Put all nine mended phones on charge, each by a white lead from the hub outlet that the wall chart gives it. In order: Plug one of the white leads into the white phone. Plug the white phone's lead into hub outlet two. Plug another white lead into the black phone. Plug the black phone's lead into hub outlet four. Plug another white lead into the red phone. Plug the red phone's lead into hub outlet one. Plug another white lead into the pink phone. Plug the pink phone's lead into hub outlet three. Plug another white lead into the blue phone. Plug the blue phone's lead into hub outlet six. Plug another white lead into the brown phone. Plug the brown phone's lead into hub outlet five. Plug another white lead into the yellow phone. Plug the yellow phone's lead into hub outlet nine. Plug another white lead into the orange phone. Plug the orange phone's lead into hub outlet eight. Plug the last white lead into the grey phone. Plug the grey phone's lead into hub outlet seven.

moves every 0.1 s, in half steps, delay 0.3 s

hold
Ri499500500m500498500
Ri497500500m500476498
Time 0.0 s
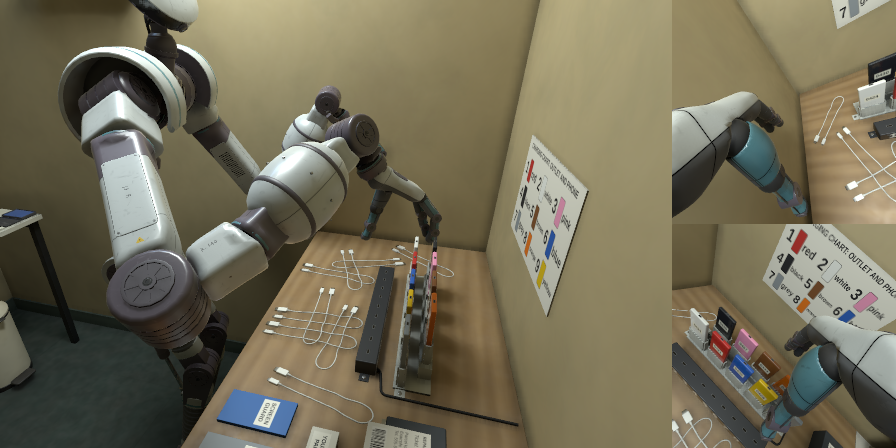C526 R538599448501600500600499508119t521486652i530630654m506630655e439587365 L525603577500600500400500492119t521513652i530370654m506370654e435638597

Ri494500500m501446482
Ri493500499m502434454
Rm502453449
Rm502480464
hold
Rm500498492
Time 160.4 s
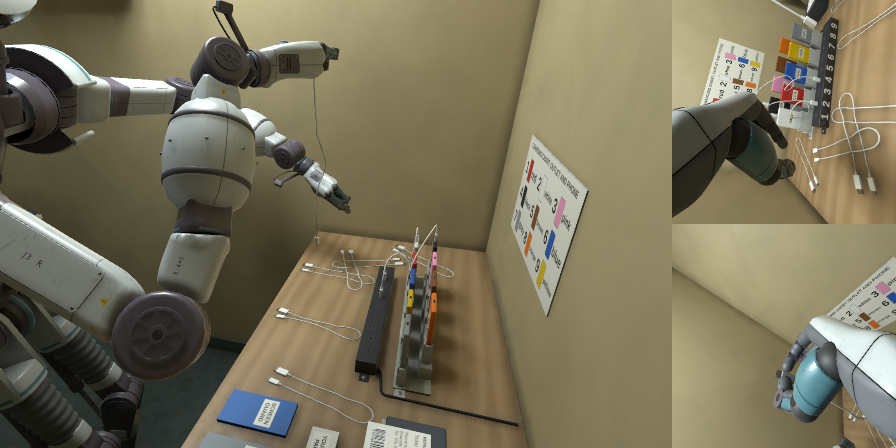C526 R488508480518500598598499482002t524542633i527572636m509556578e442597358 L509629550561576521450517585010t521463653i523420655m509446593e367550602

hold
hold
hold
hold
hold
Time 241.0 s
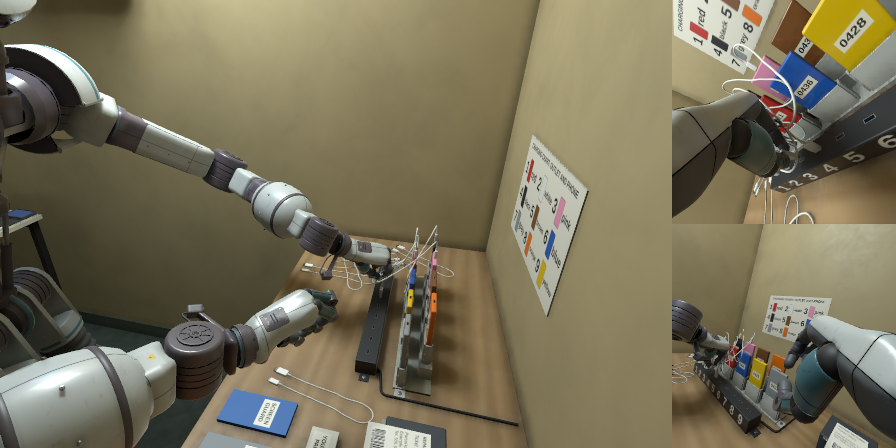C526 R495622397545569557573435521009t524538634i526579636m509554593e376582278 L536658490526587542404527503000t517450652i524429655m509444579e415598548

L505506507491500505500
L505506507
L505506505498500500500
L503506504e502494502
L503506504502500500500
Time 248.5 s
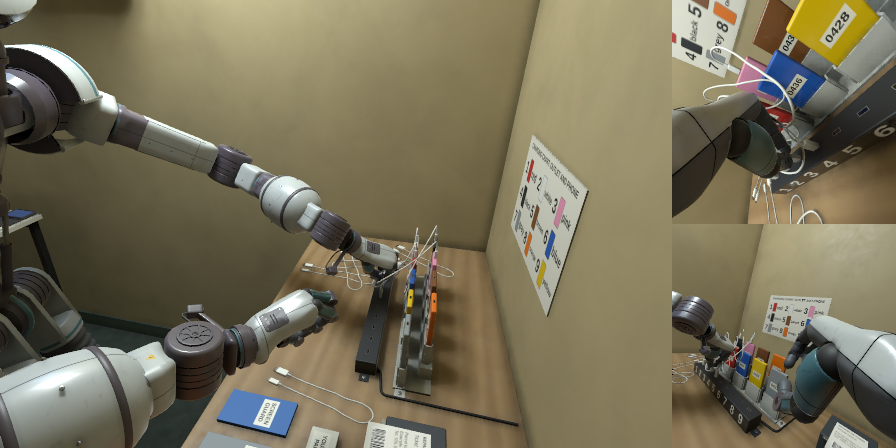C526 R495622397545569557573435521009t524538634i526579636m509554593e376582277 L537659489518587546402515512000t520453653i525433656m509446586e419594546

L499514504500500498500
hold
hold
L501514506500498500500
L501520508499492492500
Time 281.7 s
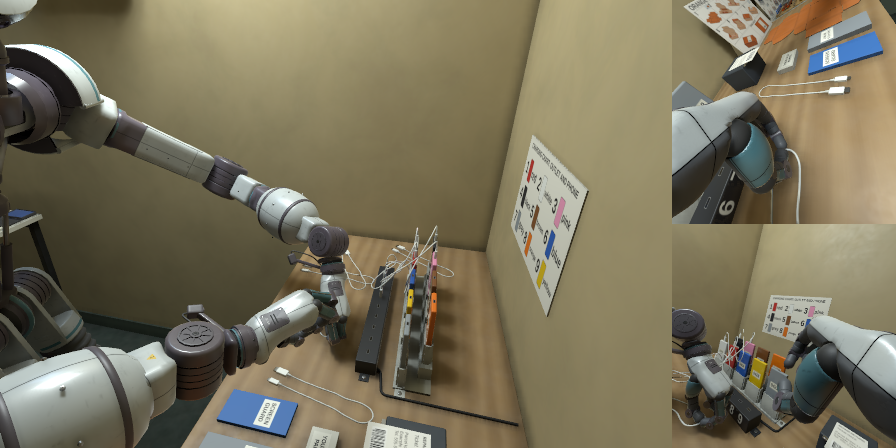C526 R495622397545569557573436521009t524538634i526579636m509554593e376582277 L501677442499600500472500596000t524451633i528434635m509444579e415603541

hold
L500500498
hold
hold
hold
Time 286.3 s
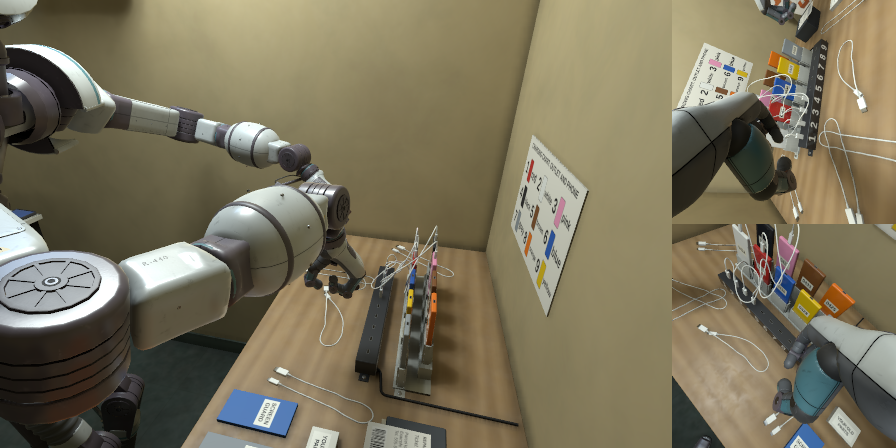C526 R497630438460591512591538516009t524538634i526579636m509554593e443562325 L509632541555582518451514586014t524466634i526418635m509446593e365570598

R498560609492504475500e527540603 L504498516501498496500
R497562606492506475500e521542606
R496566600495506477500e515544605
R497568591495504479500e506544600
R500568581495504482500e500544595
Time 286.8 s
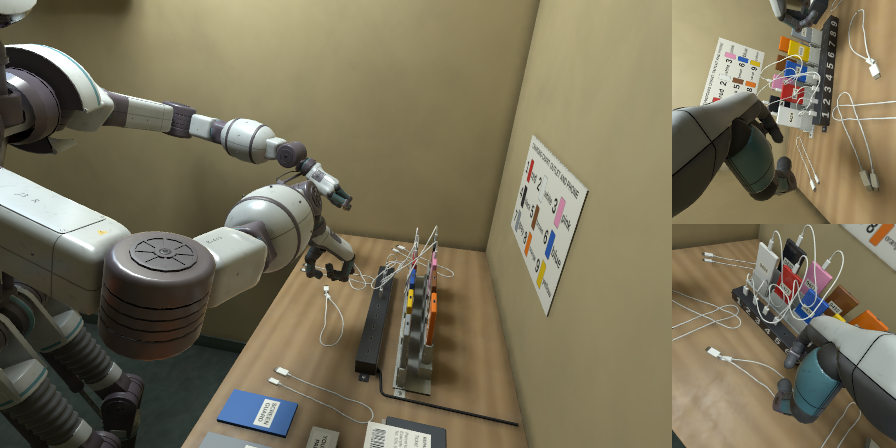C526 R497645468482598506598518511009t524538634i526579636m509554593e452572353 L511630552561576521450517585014t524466634i526418635m509446593e362569599

R500564571496504486500e494542584
R498560559496502488500e492538570
R499550547499502490500e490530556
R498534531
R499520518501500496500
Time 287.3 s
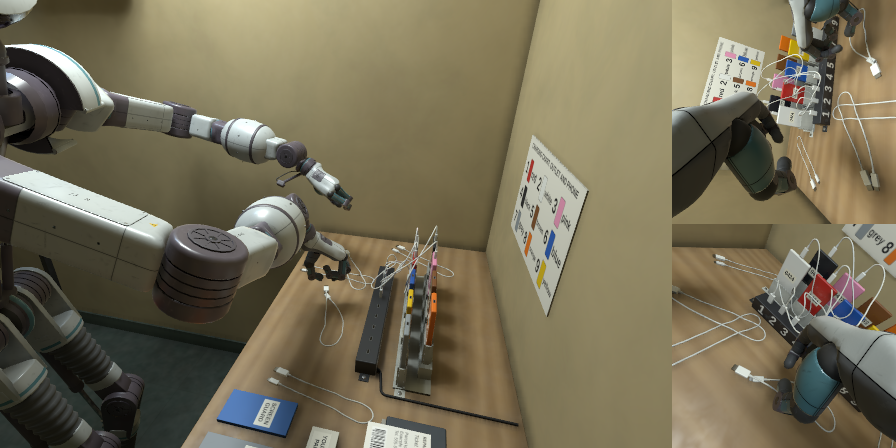C526 R497662490496600501600504507009t524538634i526579636m509554593e452582378 L510630552561576521450517585014t524466634i526418635m509446593e362569599

R499512506
hold
L500498500
hold
Li500500501
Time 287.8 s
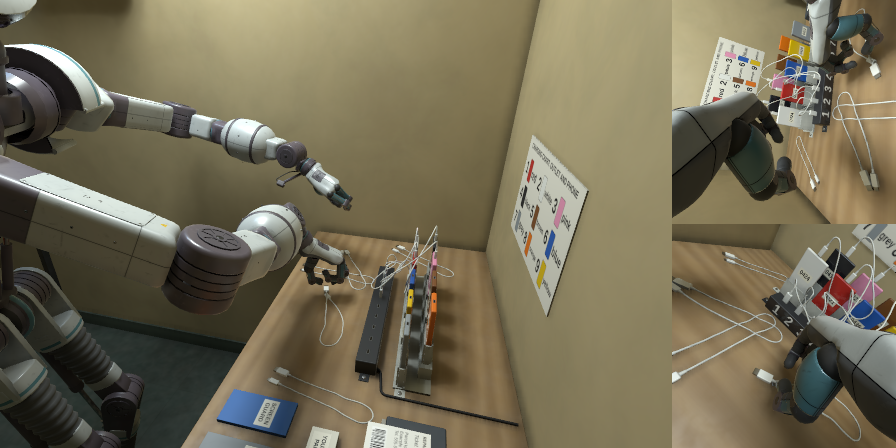C526 R497669496500600500600500506009t524538634i526579636m509554593e451585383 L510630552561576521450517585014t524466634i526418635m509446593e362569599

Lt500504506i498493509
Lt500519517i496477518
Lt500533519i497462516
Lt501536512i499468508
Lt499527502i500478499
Lt497514498
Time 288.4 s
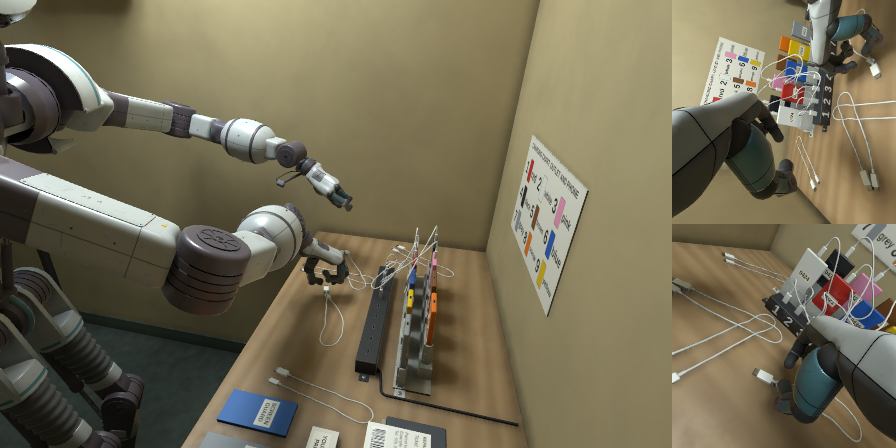C526 R497669496500600500600500506009t524538634i526579636m509554593e451585383 L510630552561576521450517585035t524478647i522400651m509446593e362569599

Lt497507498
hold
hold
hold
hold
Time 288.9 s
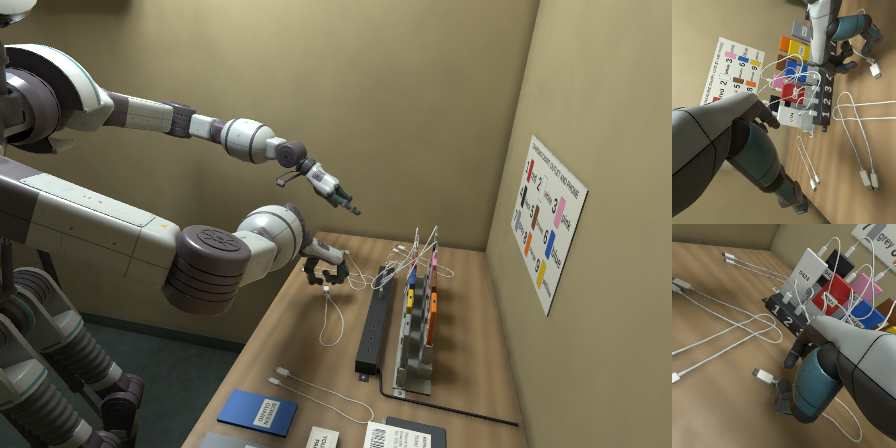C526 R497669496500600500600500506009t524538634i526579636m509554593e450585383 L510630552561576521450517585085t521513652i522370652m509446593e362569599

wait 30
R499508508500502500500
R499516518500504500500
R496526529500504500500
R499530533500506500500
R498530525
R500526512e495510519
R501520504e497504510
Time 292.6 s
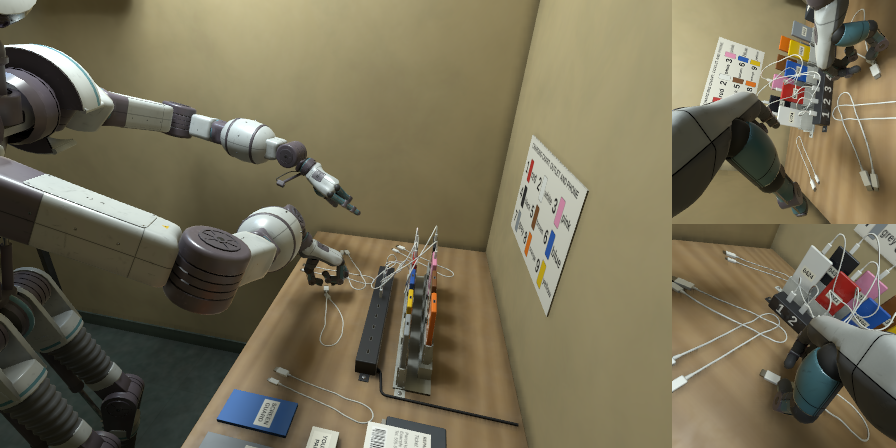C526 R497673500500600501600500503009t524538634i526579636m509554593e449589390 L510630552561576521450517585085t521513652i522370652m509446593e362569599

R500514502
hold
hold
hold
hold
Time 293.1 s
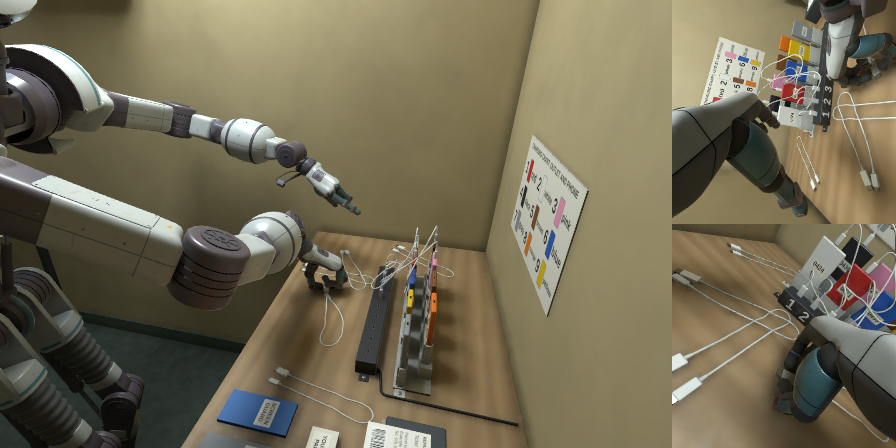C526 R497678503500600501600500502008t524538634i526579635m509554593e447591393 L511630552561576521450517585085t521513652i522370652m509446593e362569599

hold
hold
L500500500
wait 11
Ri500500499
hold
hold
Ri500500501
hold
hold
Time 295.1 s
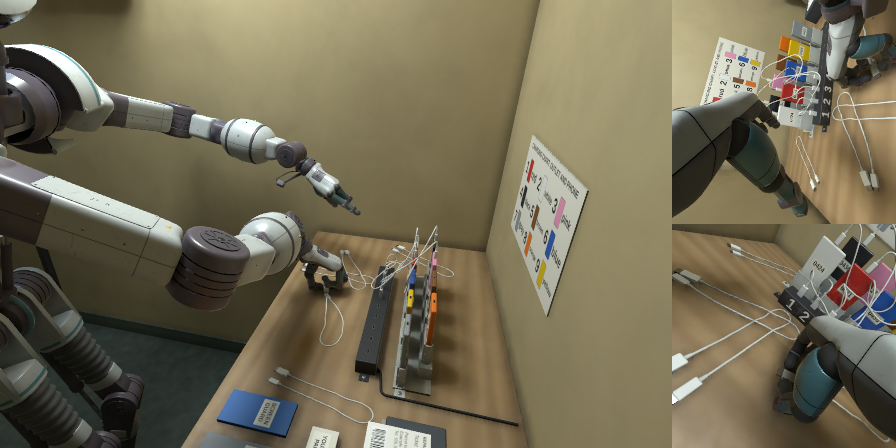C526 R497679503500600501600500502008t524538634i526579635m509554593e447591393 L510630552561576521450517585085t521513652i522370652m509446593e362569599

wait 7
Ri499501501
hold
hold
hold
hold
hold
Rt500501499i500499500 Lt500499500i500508502
Rt500505499i500495500 Lt500496501i500512502
R500504500t500505500i501495500 Lt500493501i500514501
Ri501495500 Lt500491501i500511500
Rt500498500i500500501 Lt500489500i500510500
Rt500500499i500498499m500500499 Lt500489500i500510500
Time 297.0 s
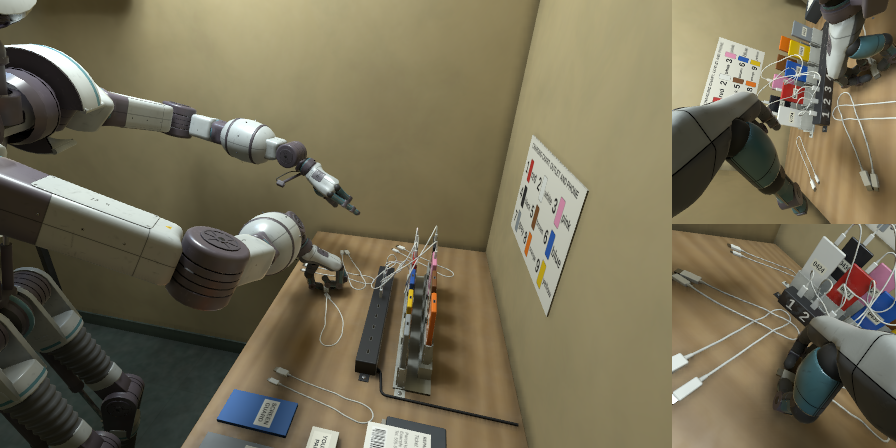C526 R497679503500600501600500502004t524540633i526576635m509554593e447591393 L510630552561576521450517585077t522511653i522380655m509446593e362569599

Rt501504498i501496498m500499496 Lt500489500i500511500
Rt501507497i501494497 Lt500490500i500511500
Rm500500496 Lt500489500i500511500
Rt501507498i501493498m500500496 Lt499489500i500510500
Rt501506498m500500496 Lt500489500i501510500
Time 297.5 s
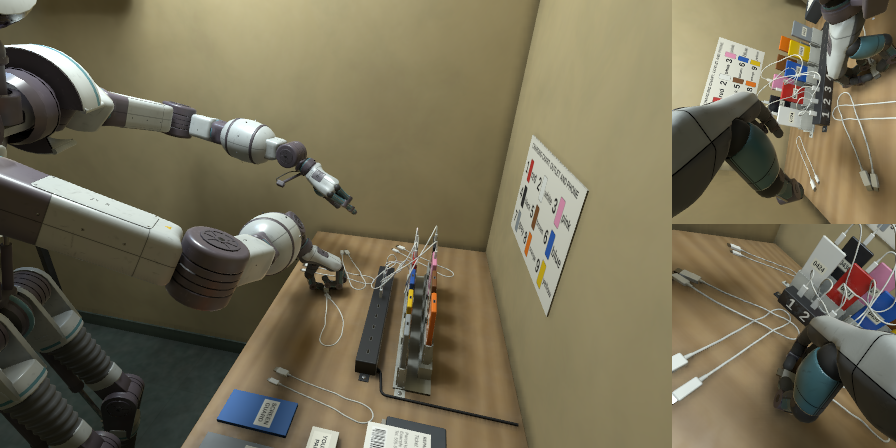C526 R497679503500600501600500502002t524541633i527574634m509554591e447591393 L510630552561576521450517585052t522494653i522398654m509446593e362569599

Rm500500496 Lt500490500i501511500
Rm500500496 Lt500490500i501511500
Lt500490500i500504500
Rt501507497m500500496 Lt500490500i500504500
Lt500498500i500500501
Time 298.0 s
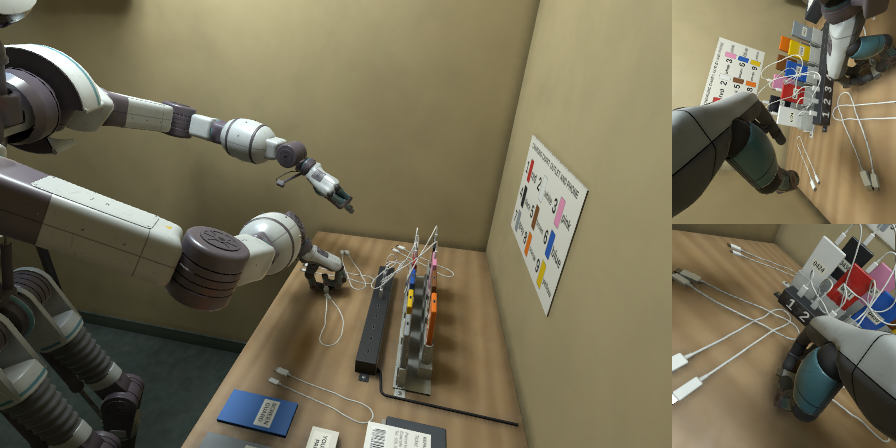C526 R497679503500600501600500502001t524542633i527573635m509554584e447591393 L510630552561576521450517585027t521478653i523415655m509446593e362569599

Lt500499499i501505499m500500499
Rm500502498 Lt500499500i500501500m500500501
Lt500495500i500501500m500500501
hold
Lt500499500i500501500
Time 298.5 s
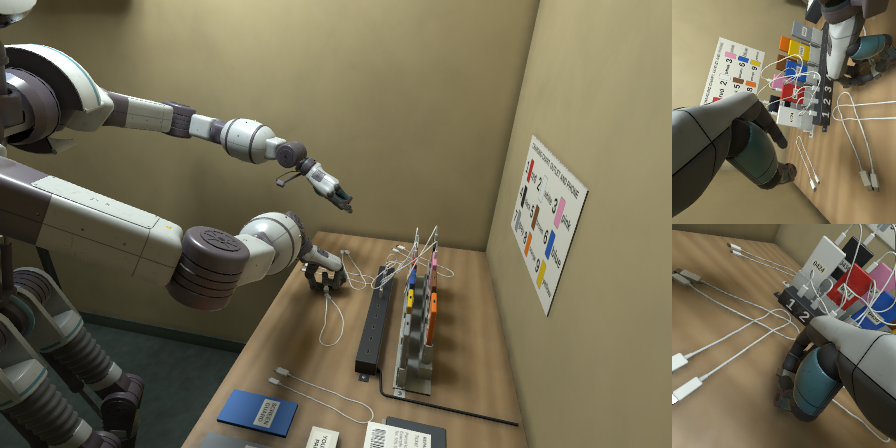C526 R497679503500600501600500502001t524542633i527573635m509554579e447591393 L510630552561576521450517585015t521469653i524421654m509446592e362569599

Lt500495499i501506499m500500498
Lt500498500i499500500m500500499
Lt500496499i500503499
R500504500 Lt500501500i500497500m500500501
hold
hold
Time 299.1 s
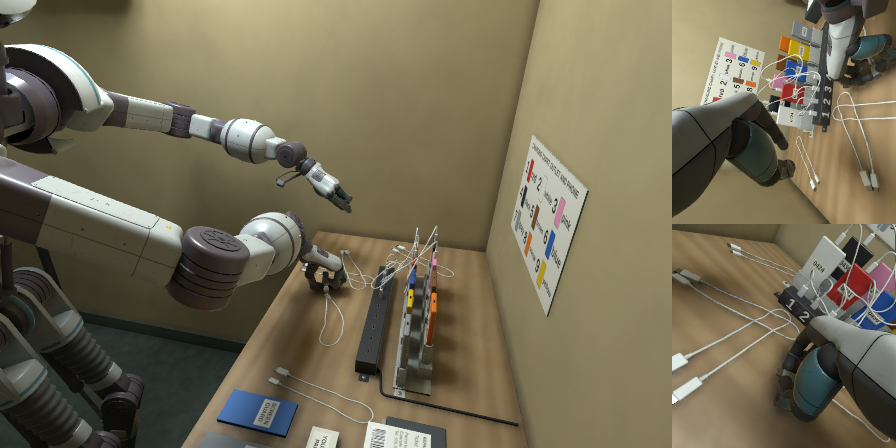C526 R497679503500600501600500502002t524542633i527573635m509556578e447591393 L510630552561576521450517585007t522462653i524423654m509446592e362569599

R500500500
R500494500
R500484500
R502470500502502500500
R499452496504504499500
R497432492508504501500e515472467
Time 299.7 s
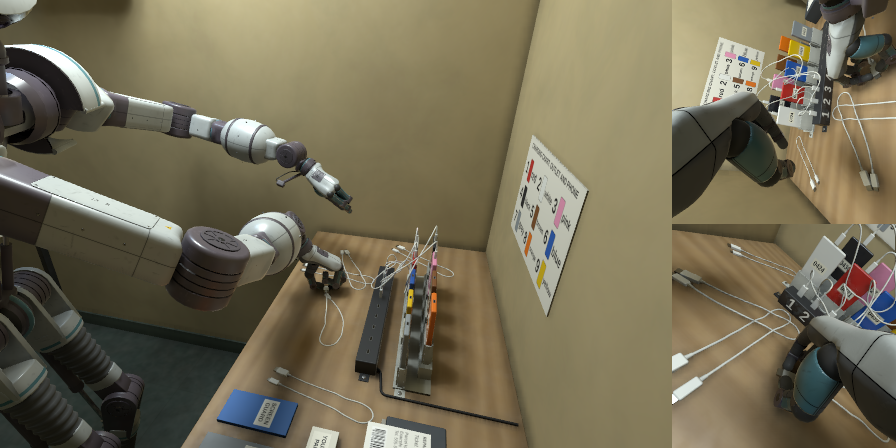C526 R496678503500600501600500502002t524542633i527573635m509556578e448590393 L510630552561576521450517585010t522464653i524421654m509446593e362569599

R495410482518508499500e516468443
R494394475528512498500e511476420
R491384465538516498500e502486401
R488380459546516497500e492496386
R487382455554516494500e478506380
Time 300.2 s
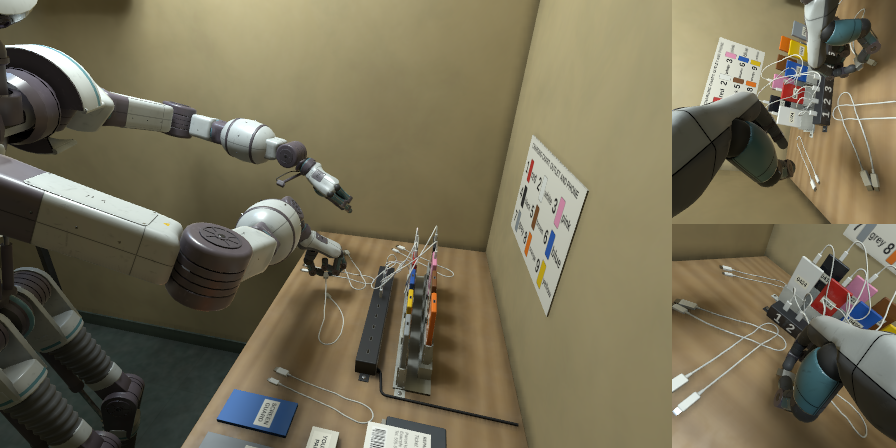C526 R496659501501599511600499497002t524542633i527573635m509556578e451584380 L511630552561576521450517585010t522464653i524421654m509446593e362569599

R485390456555514492500e467518384
R485396456557512490500e458528391
R486402460559512489500e451536402
R486410462559512487500e443544415
R489414463559512485500e437552428
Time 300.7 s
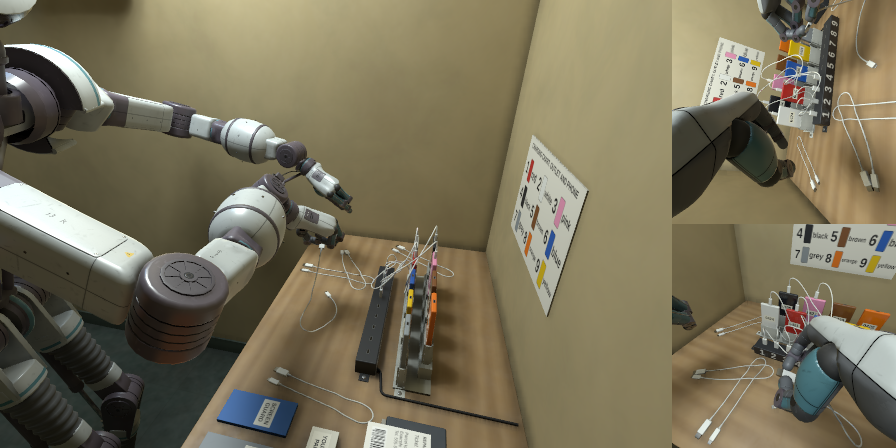C526 R493626491511583554598498482002t524542633i527573635m509556578e445586349 L510630552561576521450517585010t522464653i524421654m509446593e362569599

R487420468558510483500e433560443
R488426471558510483500e429570460
R490426475560510481500e426580478
R491428479558510479500
R489428483550508483500e418604522
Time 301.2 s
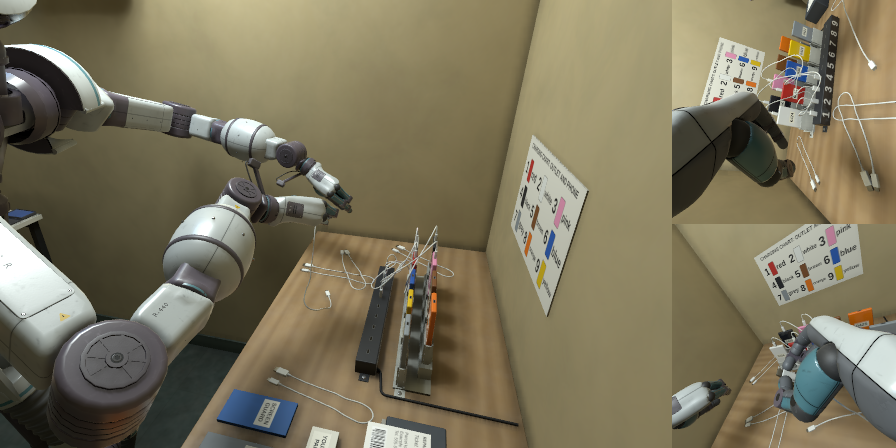C526 R490600482527543587596499471002t524542633i527573635m509556578e429600332 L510630552561576521450517585010t522464653i524421654m509446593e362569599

R492424487540506486500e412612549 L500500500
R496428488529506490500e427592557 L493502491500504500500
R497432490517504493500e462552546 L483506478500512500500
R497442494510502497500e498516525 L468512460500522500500
R499452496e516494512 L453518440500532500500
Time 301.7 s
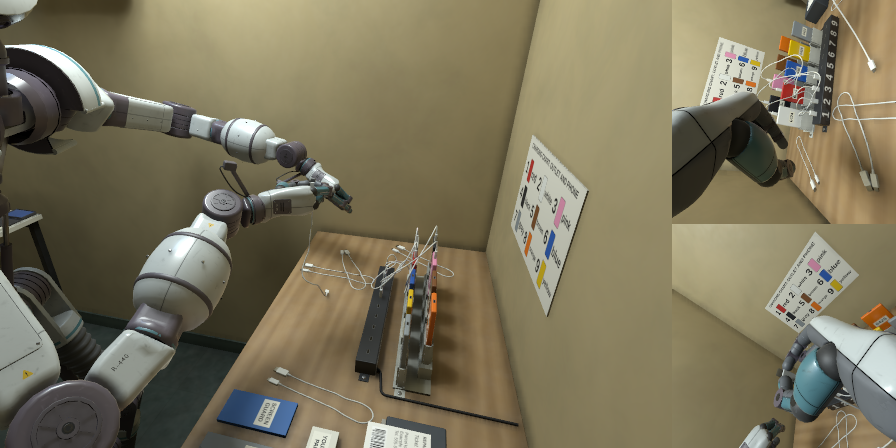C526 R488577477535499594594500465002t524542633i527573635m509556578e410623338 L510630551561576521450517585010t522464653i524421654m509446593e361569600

R502456498e521486507 L440522422500542500500
R500458500e523484507 L432520411500550500500
R500464502e523484507 L430522405500552502500
R500462502e525484506 L431524403498552502500
R500460500e525482506 L438526404498550502500
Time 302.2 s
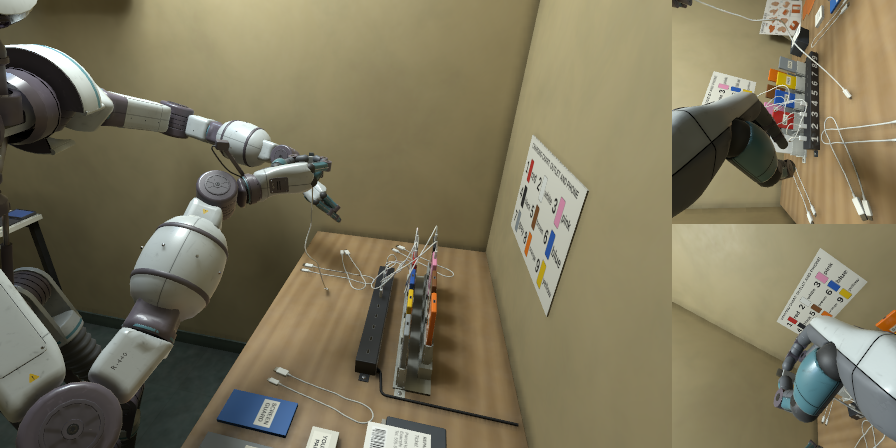C526 R488562476537493593593500463002t524542633i527573635m509556578e413622341 L498634535565576503476516596010t522464653i524421654m509446593e357571600

R502464500e523482505 L446532407498546502500
R500472500e517484504 L466540408498536502500
R500482500 L491552410500526502500
R502498500 L513558419500516500500
R502506500 L527556433
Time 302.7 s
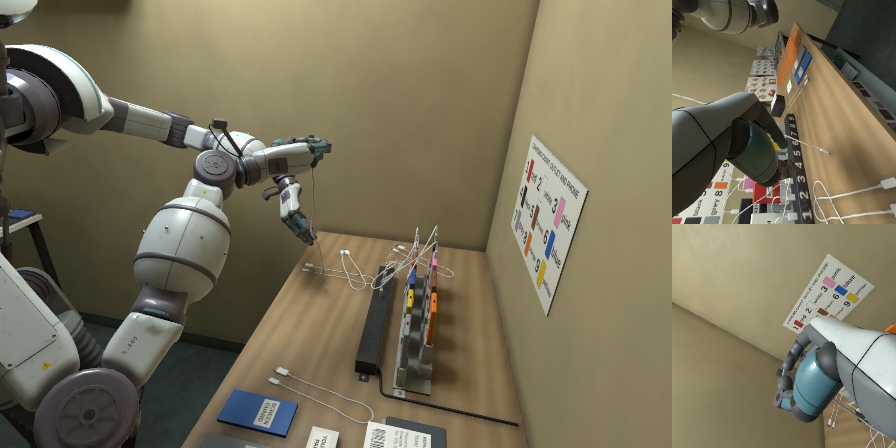C526 R488552476537492593593500463002t524542633i527573635m509556578e419617342 L481641508560576475520517597010t522464653i524421654m509446593e361581595

R500510500 L524544454500502502500
R498508500 L516526471
R498504500 L506512487
hold
hold
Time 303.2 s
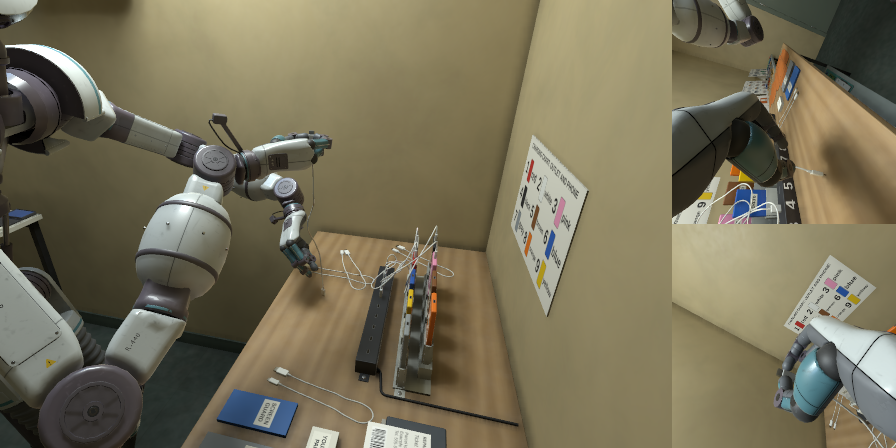C526 R488552476537493593593500463002t524542633i527573635m509556578e419618343 L486655490556576468530517594010t522464653i524421654m509446593e372593585

Rt502506498i501493496
R502502498
hold
R500500500
hold
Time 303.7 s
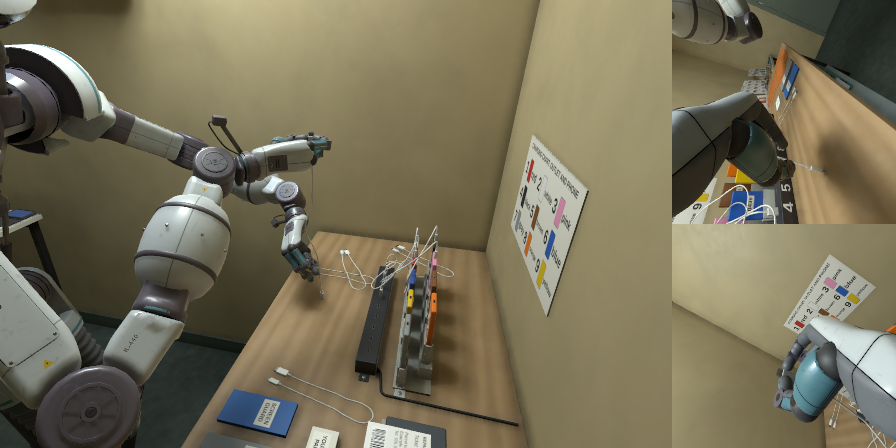C526 R488553476537493593593500463002t525542633i527573635m509556578e418618342 L486656490556576469530517594010t522464653i524421654m509446593e372593585

hold
hold
hold
hold
hold
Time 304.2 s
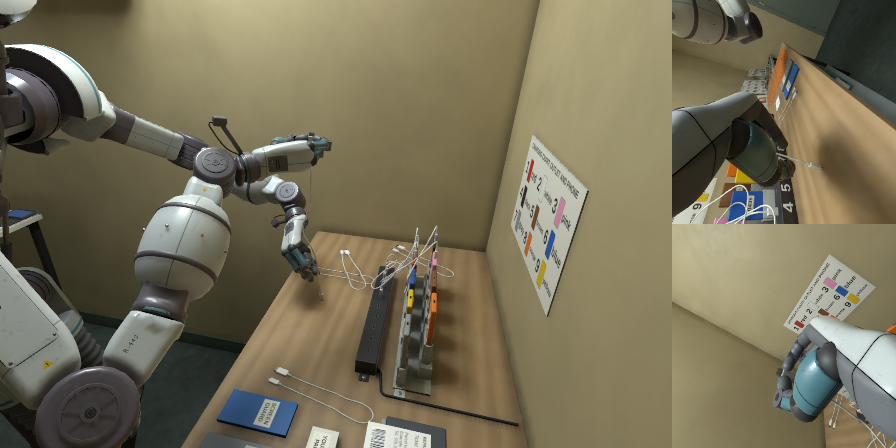C526 R488553476537493593593500463002t525542633i527573635m509556578e418618342 L486656490556576469530517594010t522464653i524421654m509446593e372593585

hold
hold
hold
hold
hold
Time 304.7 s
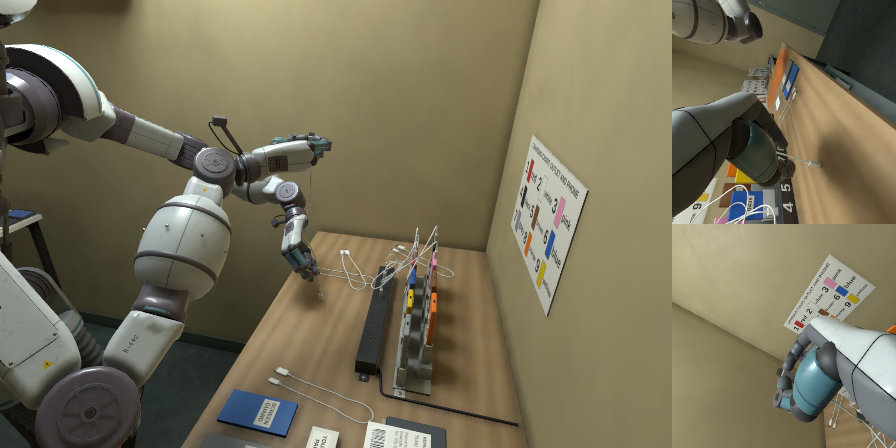C526 R488553476537493593593500463002t525542633i527573635m509556578e418618342 L486656490556576469530517594010t522464653i524421654m509446593e372593585

L503512508501496494500
L506526515503494490500
L509546517504490483500
L508558513503488481500e475526494
L503558492502490486500e486528488
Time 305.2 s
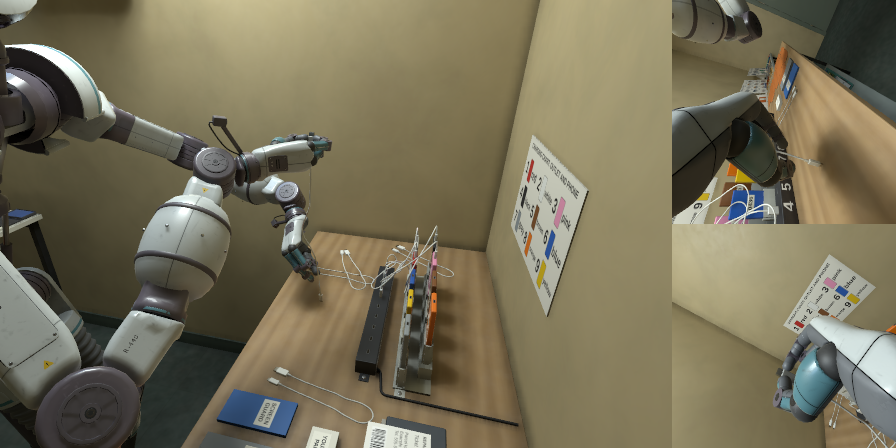C526 R488553476537493593593500463002t525542633i527573635m509556578e418618342 L486657491559575470528515595010t522464653i524421654m509446593e370595585

L502548471
L505536465501498496500
L512524470
L517514477
L520508485
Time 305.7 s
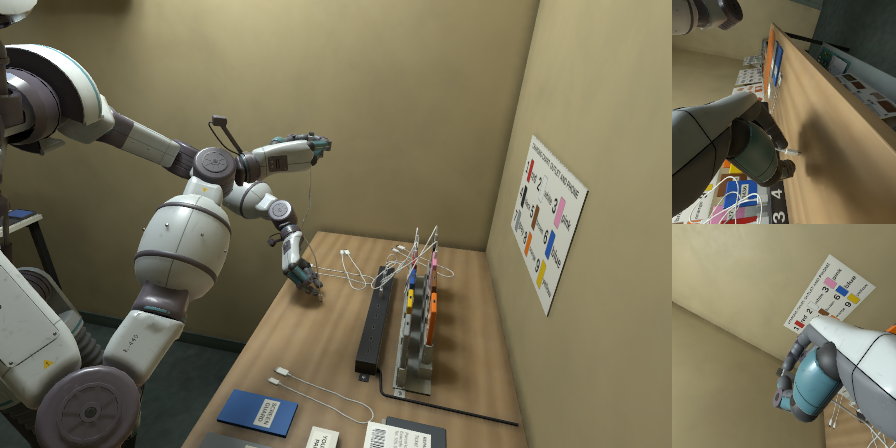C526 R488553476537493593593500463002t525542633i527573635m509556578e419618342 L488671489569569476523511597010t522464653i524421654m509446593e368602581

L517502493
L512502496
L506500497
hold
hold
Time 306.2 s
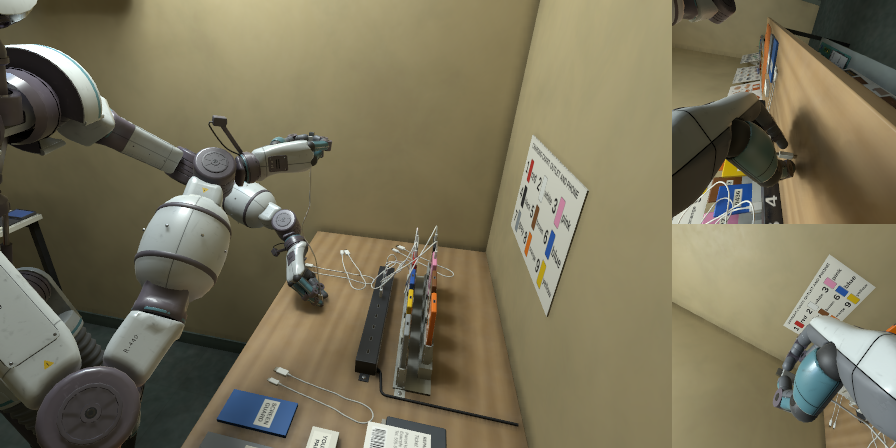C526 R488553476537493593593500463002t525542633i527573635m509556578e419618342 L493674485569568476523510597010t522464653i524421654m509446593e372605577

hold
hold
hold
hold
Rt500506497 L500496498508496511500t500498501i500502501
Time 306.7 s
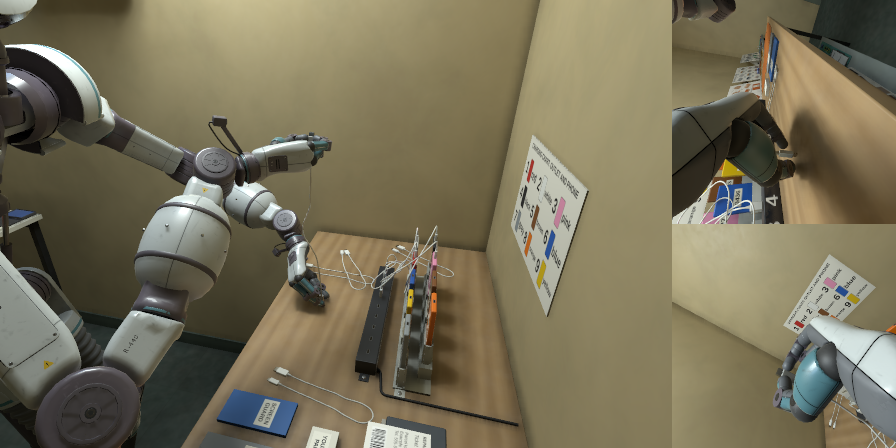C526 R488553476537493593593500463002t525542633i527573635m509556578e418618342 L493674484569568476523510597010t522464653i524421654m509446593e372605577

L499490496515494520500t500496501i500503501
L502488498510494515500t500496500i500504500
L500500500503498508500t500494500i501507500e515482504
L498502500t500495500i501506500
Lt500495500i501506500
Lt500495500i501507500
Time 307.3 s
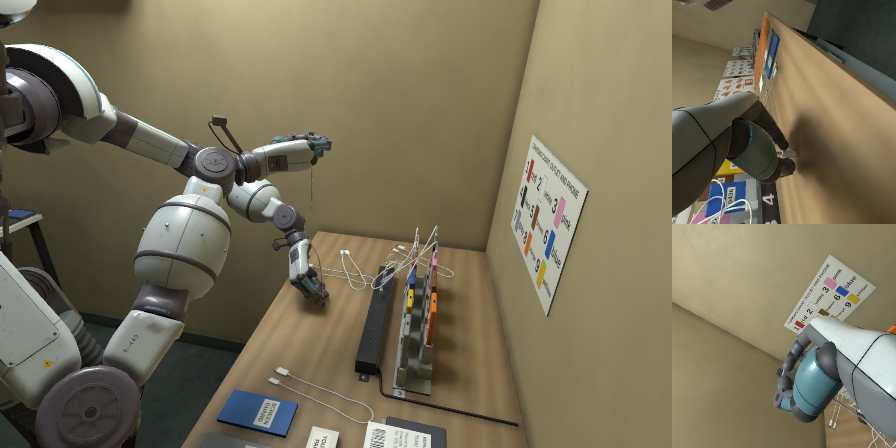C526 R488553476537493593593500463002t525542633i527573635m509556578e418618342 L493673484563576484518506598005t522460653i524424655m509446593e379598579

Lt500495500i501506500
Lt500497499i500505498
Lt501493498i501508497m500500498
Lt501489496i502511495m500501496
Lt501488496i502511496
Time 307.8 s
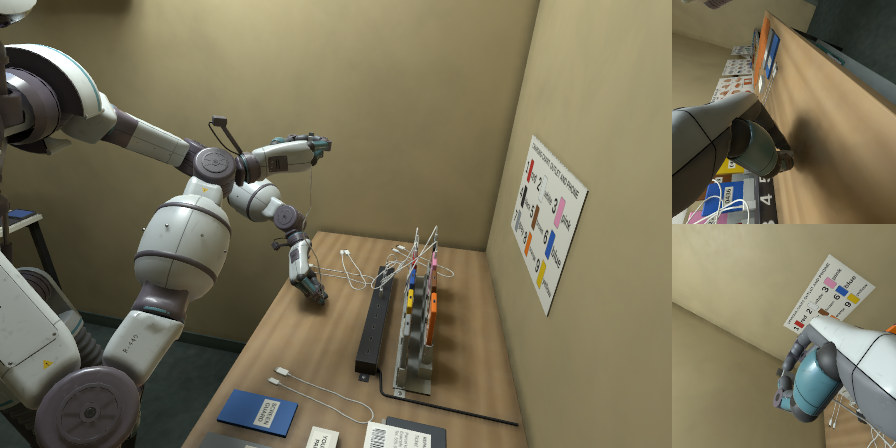C526 R488553476537493593593500463002t525542633i527573635m509556578e418618342 L493673484563576483519506598000t521455654i525431656m509446593e379598579

Lm500500496
Lt501490497m500500496
Lm500500496
Lm500500496
Lt501494498i501507498m500500499
